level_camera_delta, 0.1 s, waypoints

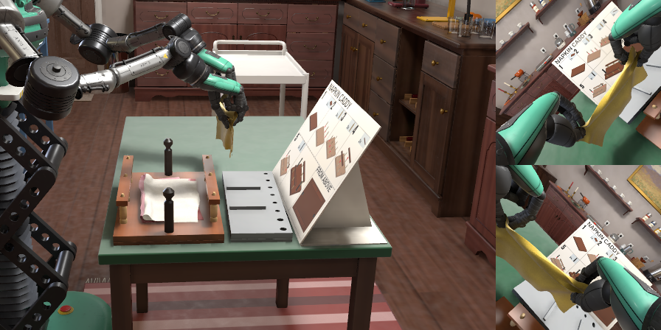R -25 454 1546, 21 98 3, 92 -21 34, 0, tips 13 35 125, 20 48 121, 5 49 120, -10 38 59, -21 37 55. L -56 449 1731, 11 99 -1, -98 11 17, 0, tips 12 -35 125, 21 -47 121, 4 -49 120, -10 -38 58, -21 -37 55. Base. Camera 1406, 1 34 94, 100 -3 0

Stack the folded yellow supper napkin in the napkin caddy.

R506502456503504495500t501503499i500498499m500500500r500500500l501500500 L506502455500498497500t500497499i500502499m500500500r500500501l501500500 B500500500
